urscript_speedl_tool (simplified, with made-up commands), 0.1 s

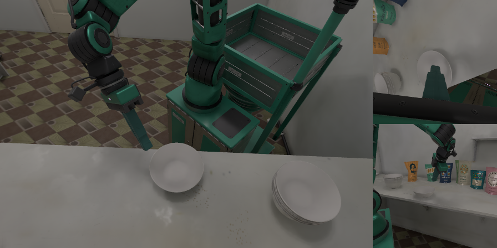R -82 483 304, 41 82 -41, -56 58 59, 0. Camera 626, 4 79 62, 100 -5 0

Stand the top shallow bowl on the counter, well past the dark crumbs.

speedl(in_tool([-0.120, 0.145, 0.006, -0.03, 0.08, -0.05]), a=5)
rq_move(207)
